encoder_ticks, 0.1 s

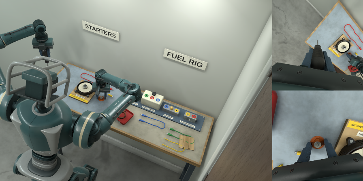R joints 98 25 -111 92 -83 72 43, 478 -91 15, 0 0 -100, -37 93 0, 40. L joints 131 48 -109 94 118 -101 67, 442 256 279, -1 -2 -100, 40 -92 1, 29. Torso joints 386. Base. Camera -611 -584 1387, 66 16 -73, 32 -94 9
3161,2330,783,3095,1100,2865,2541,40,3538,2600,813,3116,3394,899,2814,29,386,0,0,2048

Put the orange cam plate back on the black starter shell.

3162,2330,783,3094,1101,2865,2541,34,3538,2600,813,3116,3394,898,2814,0,386,0,0,2048
